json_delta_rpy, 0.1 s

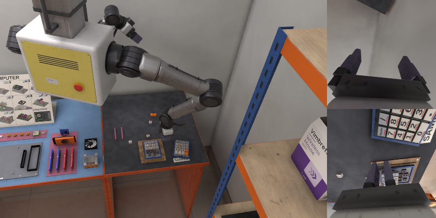R 194 -378 63, 0 -1 -100, -89 -45 0, 15. L 456 -118 517, 42 -53 -74, 78 62 -1, 94. Base. Camera -838 -524 1298, 71 12 -70, 23 -97 7

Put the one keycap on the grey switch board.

{"right": {"position": {"x": -20.5, "y": 15.9, "z": -0.7}, "rotation": {"roll": 0.0, "pitch": 0.0, "yaw": -0.6}, "grip": 0.11}}
